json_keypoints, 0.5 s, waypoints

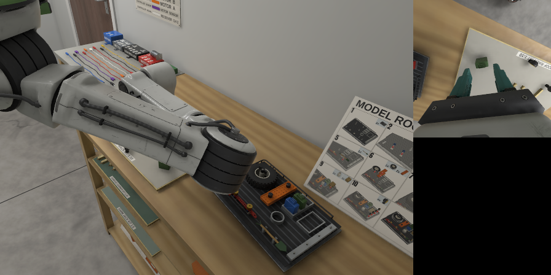R 638 48 95, 0 0 -100, -52 85 0, 50. Base. Camera 269 -532 649, 55 58 -60, 74 -67 3
{"arm": {"points": [638.4, 48.2, 215.4, 656.1, 18.4, 95.3, 619.6, 78.3, 95.5]}, "base": [0.0, 0.0, 0.000]}

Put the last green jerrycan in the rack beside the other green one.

{"arm": {"points": [638.9, 48.0, 170.4, 656.7, 18.2, 50.3, 620.2, 78.1, 50.5]}, "base": [0.0, -0.2, -0.001]}
